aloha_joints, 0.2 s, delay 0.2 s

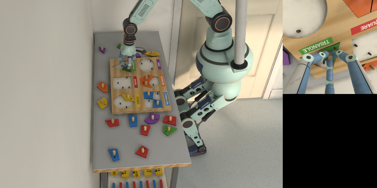R joints -4 29 107 3 29 -36, 471 47 790, 7 4 -100, 79 61 8, 9, tips 0 -12 146, 11 6 146, -11 6 146. Torso joints 198. Base. Camera 568 1567 1952, -9 -74 -67, -99 11 1
[-0.075, 0.510, 1.860, 0.050, 0.515, -0.622, 0.06, 0.000, -0.012, 0.146, 0.011, 0.006, 0.146, -0.011, 0.006, 0.146, 0.198, 0.000, 0.000, 0.000]

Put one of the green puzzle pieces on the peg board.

[-0.077, 0.515, 1.863, 0.050, 0.506, -0.620, 0.00, 0.000, -0.007, 0.144, 0.004, 0.003, 0.142, -0.004, 0.001, 0.142, 0.198, 0.000, 0.000, 0.000]
